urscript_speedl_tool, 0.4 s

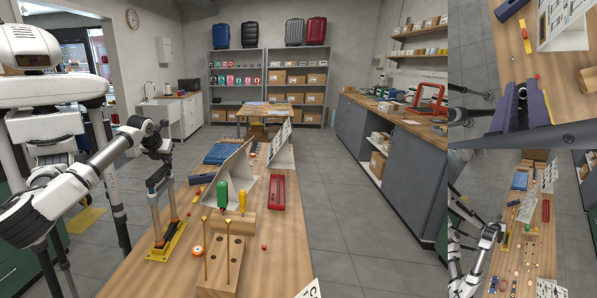R -234 354 847, 15 77 62, 97 0 -23, 12. Base. Camera 685, -1 35 94, 100 3 0

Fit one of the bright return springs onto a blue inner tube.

speedl(in_tool([0.000, 0.000, 0.000, 0.00, 0.00, 0.00]), a=5)
rq_move(182)
set_base([0.000, 0.000, 0.000])
